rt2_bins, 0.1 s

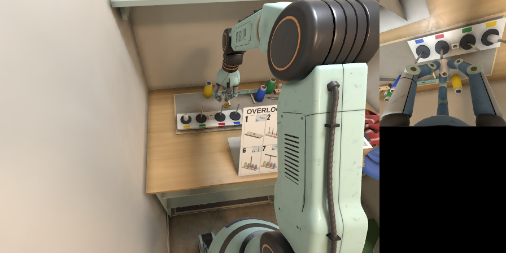R 564 -16 172, 0 -1 -100, 70 72 -1, 17, tips 0 -14 146, 16 10 146, -15 9 146. Base. Camera 41 201 707, 58 -7 -81, -12 -99 0

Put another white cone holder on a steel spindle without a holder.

0 128 143 126 127 128 132 251 128 128 128 128 128 128 128 128 128 128 128 128
